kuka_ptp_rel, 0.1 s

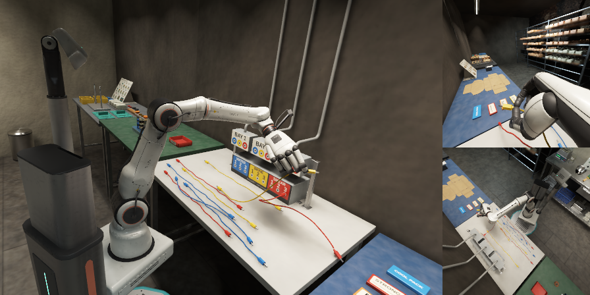R joints 29 14 85 -92 101 114, 465 -498 289, 17 -65 -74, -89 -43 17, 0, tips 25 58 155, 26 78 157, 9 62 101, -14 58 89, -30 56 81. Torso joints 372. Base. Camera -457 -654 686, 81 47 -35, 52 -85 9

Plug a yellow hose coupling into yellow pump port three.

PTP_REL {A1 0.94, A2 -0.56, A3 -1.31, A4 -0.10, A5 -2.75, A6 -1.83}
SET_thumb({thumb_x 0.5, thumb_y 1.3, thumb_z -0.4})
SET_middle({middle_x 0.1, middle_y -0.1, middle_z -1.3})
